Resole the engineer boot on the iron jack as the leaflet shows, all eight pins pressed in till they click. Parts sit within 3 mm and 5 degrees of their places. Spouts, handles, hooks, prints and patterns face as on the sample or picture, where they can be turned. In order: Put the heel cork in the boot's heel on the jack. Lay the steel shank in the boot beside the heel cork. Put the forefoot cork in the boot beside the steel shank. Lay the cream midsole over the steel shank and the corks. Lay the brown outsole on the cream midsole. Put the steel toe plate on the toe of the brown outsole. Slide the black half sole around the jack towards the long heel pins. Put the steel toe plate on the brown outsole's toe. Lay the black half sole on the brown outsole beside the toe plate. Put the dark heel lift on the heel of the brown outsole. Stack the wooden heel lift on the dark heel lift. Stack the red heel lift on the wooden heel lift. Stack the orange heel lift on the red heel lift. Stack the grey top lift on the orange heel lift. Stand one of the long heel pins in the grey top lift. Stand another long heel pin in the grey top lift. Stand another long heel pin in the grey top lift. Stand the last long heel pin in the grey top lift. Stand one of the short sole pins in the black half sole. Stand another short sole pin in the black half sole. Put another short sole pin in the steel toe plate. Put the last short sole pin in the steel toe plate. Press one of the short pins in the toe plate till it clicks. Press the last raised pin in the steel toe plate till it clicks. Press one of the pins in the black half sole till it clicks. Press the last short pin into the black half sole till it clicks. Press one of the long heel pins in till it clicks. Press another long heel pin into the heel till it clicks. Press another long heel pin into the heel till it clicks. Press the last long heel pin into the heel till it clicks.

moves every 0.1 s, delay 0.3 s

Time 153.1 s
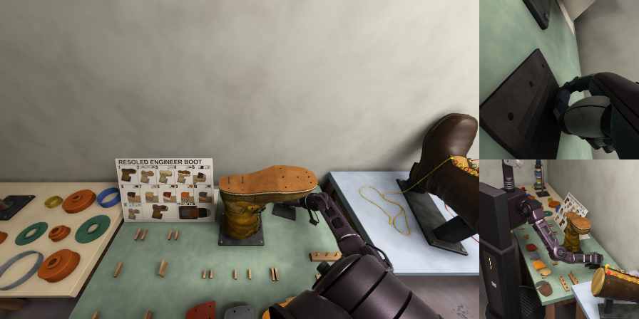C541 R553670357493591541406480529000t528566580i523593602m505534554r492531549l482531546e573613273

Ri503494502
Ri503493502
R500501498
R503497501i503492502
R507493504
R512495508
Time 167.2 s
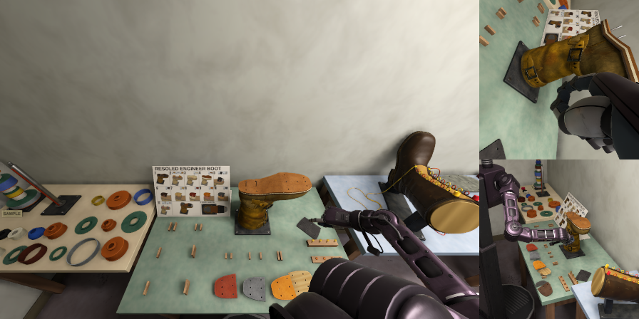C541 R579648322505593537407491535000t528566580i525592602m505534554r492531549l482531546e594593236

R494501500500498501500
R487504500500496502500e501500506
R477507500499493504500e502499510
R469510499499489506500e502500513
R461513496498487508500e501501516
R456515493498485509500e502499519
R453516488498484510500e502498522
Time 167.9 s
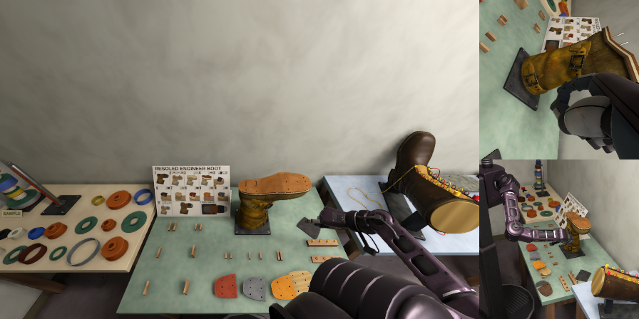C541 R574649322500593537405488530000t528566580i525592602m505534554r492531549l482531546e594593238

R452516483497483511500e502498524
R454517478496483511500e501497525
R458518474495484510500e501496527
R466518470494486509500e501493527
R474518467494488508500e501491527
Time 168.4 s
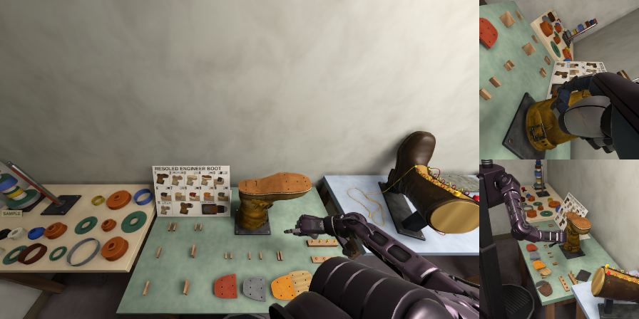C541 R552657317476592530404473505000t528566580i525592602m505534554r492531549l482531546e595592248

R485519465494491505500e500489527
R496519464493493501500e500488527
R507519465493495498500e500486525
R518518467494496495500e500485523
R528517469495498492500e500483522
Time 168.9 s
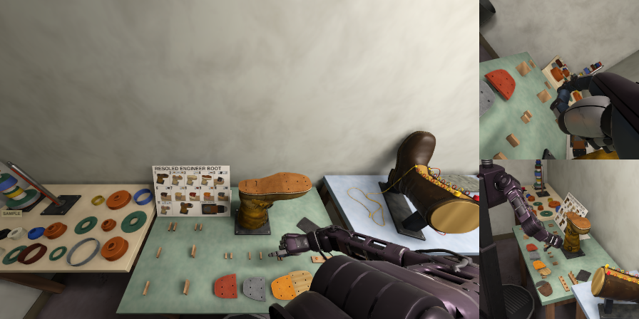C541 R535667301457589514410459486000t528566580i525592602m505534554r492531549l482531546e596589261

R535515472496499489500e500482520
R542512475497499487500e500482518
R546508478498499486500e500482516
R547505481498499485500e500483514
R546502485499499485500e500484511
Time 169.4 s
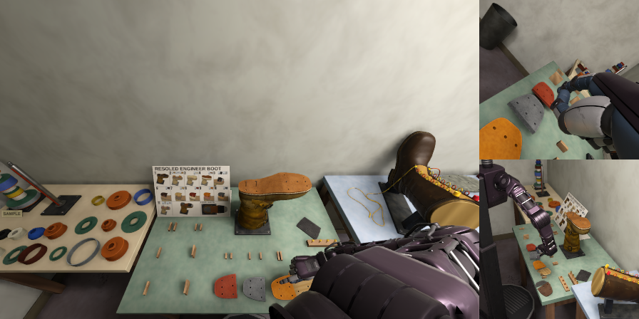C541 R546676284466594503407467485000t528566580i525592602m505534554r492531549l482531546e596581273

R542500487500499487500e499486509
R536498490500499489500
R528497493500499491500
R520497495500500493500
R511498497500500496500
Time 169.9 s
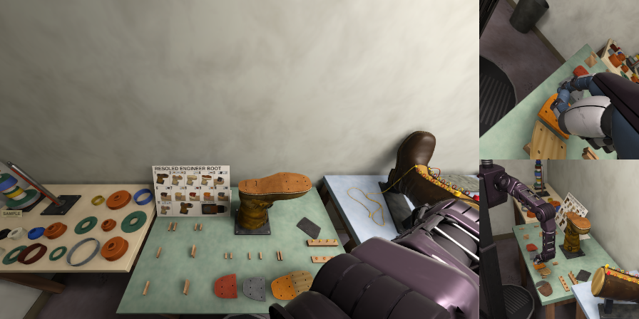C541 R571679274490599500402490484000t528566580i525592602m505534554r492531549l482531546e596572279

hold
hold
hold
hold
Rt499492509i497500500m500500501
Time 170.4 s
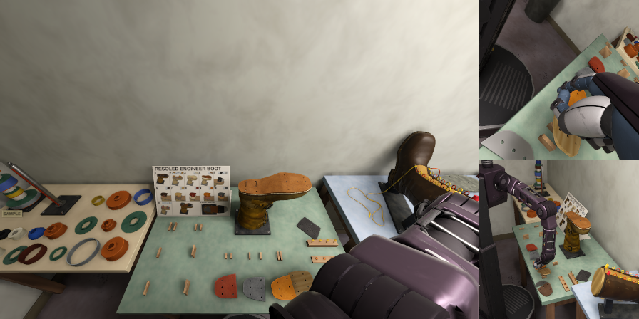C541 R581678272500600500401500484000t528566580i525592602m505534554r492531549l482531546e596569280

Rt496471522i493499501m500501503r500500501
Rt492450526i493497502m501501504r500501503l500501502
Rt486434516i492496502m501502506r500502505
Rt489453505i494497501l500501504
Rt492471497m500502504r500501503
Rt496487497r500501502
Rt498493498l501501501
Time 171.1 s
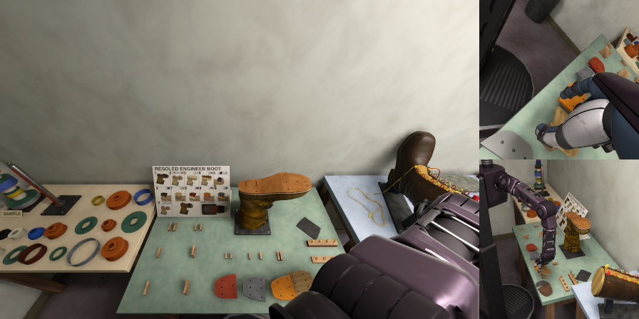C541 R581678272500600500401500484029t521521607i517590604m505535558r492532552l482532547e596569280

R499503500t500504499i500493501
R499513500t500510497i500489497
R499525500t500513492i500488494
R499537499t500512487i500487486
R499541500t501509495i500495498
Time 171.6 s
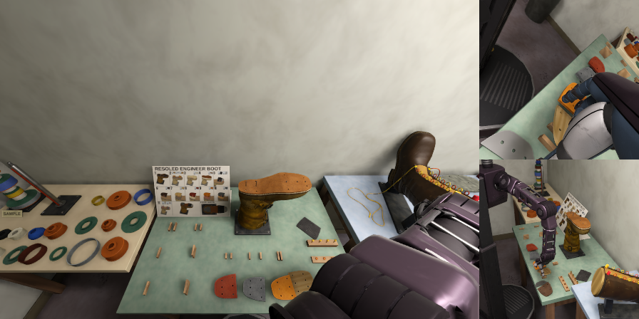C541 R581679272500600500401500484057t513492604i513587604m505537562r492534555l482533550e596569280

R498535500t500499499i500501498
R498522500500500499500t500502498i500500499
R499510500t499503499i500495497r500500499l500500499
R499503500t499499499i500500499
Rt500501498i500499498r500500501
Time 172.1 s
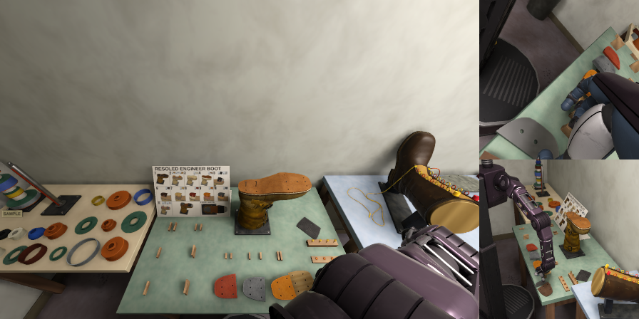C541 R581696272499600500401499484034t514508596i513572598m505537562r492534555l482533550e593588273

Rt500501500i500499499r499500500
Rt500501498i500498497r500500501
Rt500501500i500499499
R500499500t500498499i500501498l500500501
Rt500500499i500501500
Rt500504499i500497499m500500499r500500499l500500499
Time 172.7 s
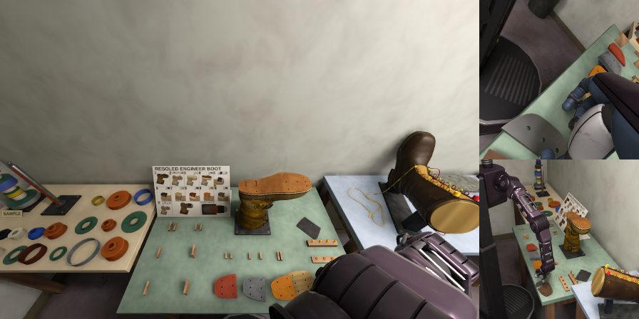C541 R581699272500600500401500484030t513510593i513568593m505537562r492534555l482533550e592590272

Rt500501499i500500499m500500501r500500499l501500500
Rt500503500i500497499m500500499l500500499
Rt500499499i500501500m500500501r500500501l500500501
hold
R500506501
R500515502i500501500
R499518502
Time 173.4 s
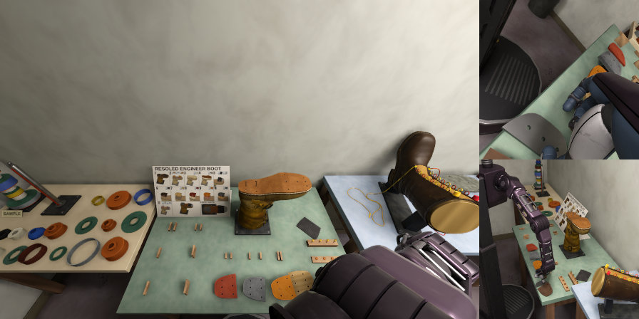C541 R581699272500600500401500484028t513512592i513567591m505537562r492534555l482533550e592590272

R499515501
R500512501
Rt497500500
hold
Rt498499500
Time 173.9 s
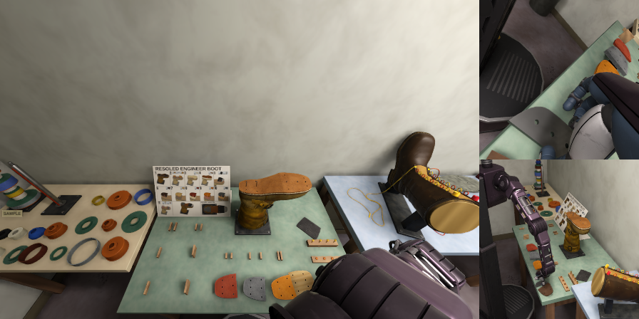C541 R582704273501600500401501484030t515510591i513569591m505537563r492534556l482533550e590597271

hold
hold
Rt499498500
Rt500506500i501492500
Rt501512500i501488501
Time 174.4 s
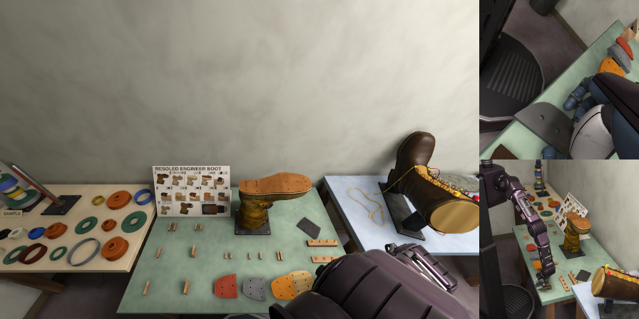C541 R582706273500600500401500484029t513511591i513569591m505537563r492534556l482533550e588599270

Ri501488501
R498499500i500498500
Rt500500499i500497499m500500499r500500499l500500499
Rt500501498i501496497m500500498r500500498l500500498
Ri501495498m500500497r500500497
Rt500504499i501494499l501500498
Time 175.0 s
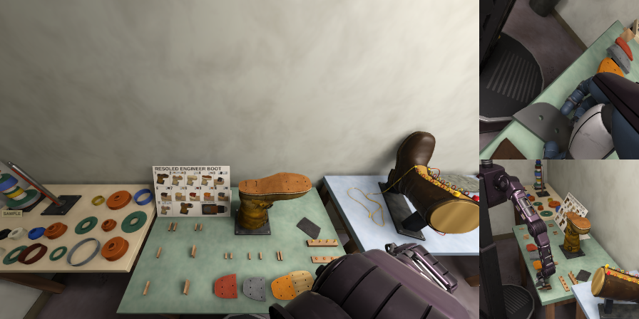C541 R582705273500600500401500484020t513516592i514562592m505537563r492534556l482533550e588599270

Rm500500498r500500498
hold
Rm500500499r500501499l500501499
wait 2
R499498500
R499494500
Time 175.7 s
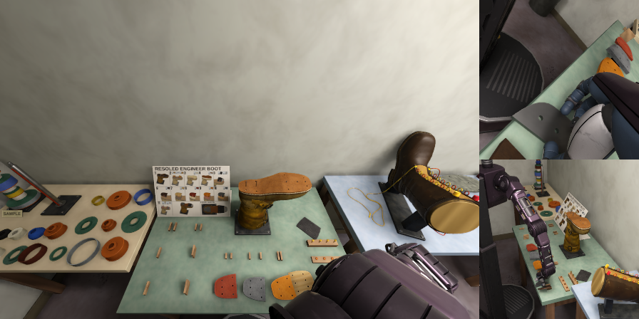C541 R581705273500600500401500484021t513515591i514561592m505537559r492534552l482534547e588599270

R499485500500499499500
R500476501500498499500
R501465504500492500500t500507498i501492497m500500499r500500499l500500499
R503457508500486500500
R504456512499482499500t500508498i501490497m500500498r500500498
R504460513499481498500t501509497m500500498l500500499
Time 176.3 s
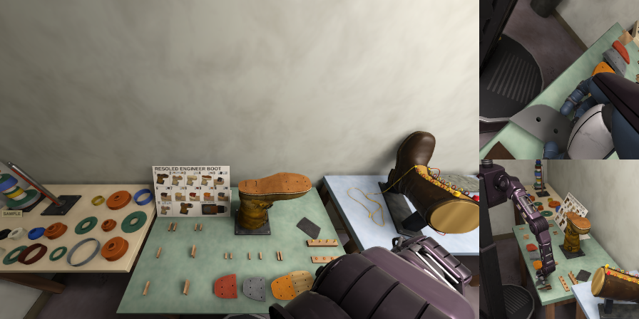C541 R581700273501600500402501482021t513515591i514561592m505537559r492535552l482534547e591592272

R503463513500480498500t501510497i502489496l500500499
R503466513500480499500m500501498r499501498l500500499
R503469512500481499500t500511496i502488495l500501499
R503470512500481498500
R502471512500481498500t500513496i502487494m500500499r500501499l500501499
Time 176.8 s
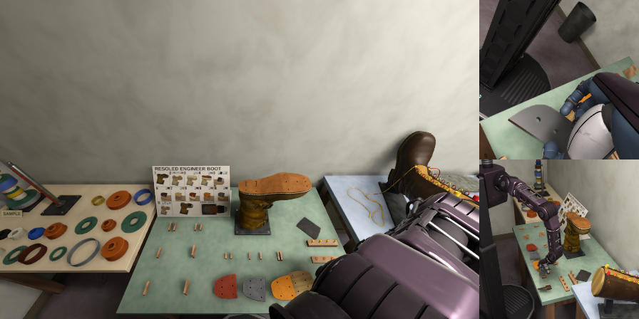C541 R584679278503600501411503454021t514515591i514561592m505537556r492535550l482534545e595570283

R502472511500481498500
R501473511500481498500
R501475512500481498500i503486494m500500498r500500499l500500499
R501475512501481499500
R501475512501481499500
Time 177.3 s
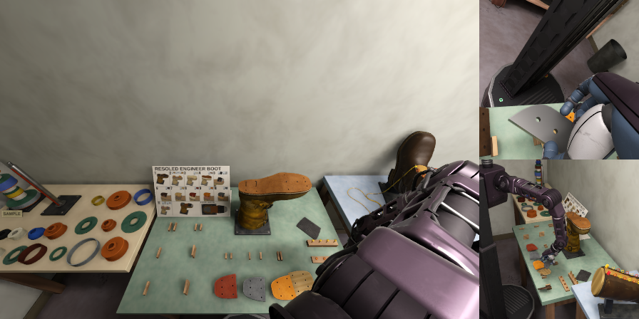C541 R586664285505600503433506426021t513515591i514561592m505538554r491536548l481535544e593554288

R500476511501480499500
R500476512501480499500
R500477512500481499500
R500477512500481499500
R499477512500481500500
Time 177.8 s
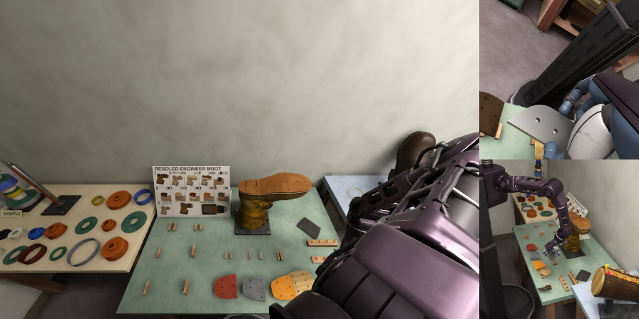C541 R587651291507600506463508408021t513516591i515561592m505537552r491536547l481535543e590542291

R499478513501481500500
R499478513501481500500
R499478513500480500500
R498479514500480500500
R498479515500481500500t502513496i501486494
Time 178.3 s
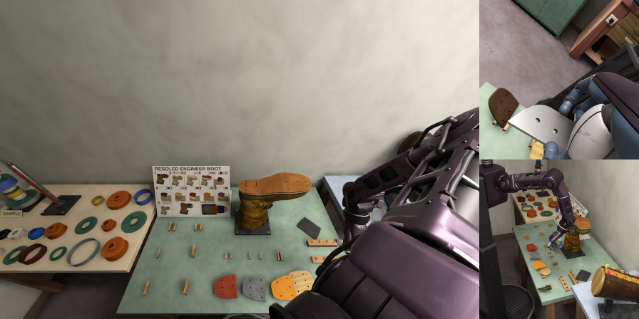C541 R587639298505599509497509401021t513516591i515561592m505537552r491536547l481535543e586532293

R497479516499481500500
R497480516499481499500
R496481517499481499500
R495481518499480500500
R495481518499480500500
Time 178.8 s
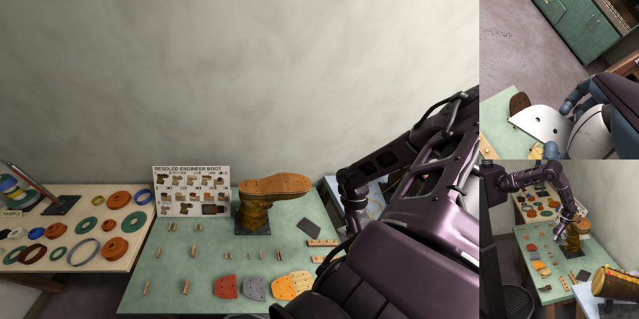C541 R587628305501600510531509405021t514515592i514561592m505537552r491536547l481535543e581523294

R494482519499481500500
R493484521499481500500
R492485522499481499500
R490487523499481499500
R489488525499481499500
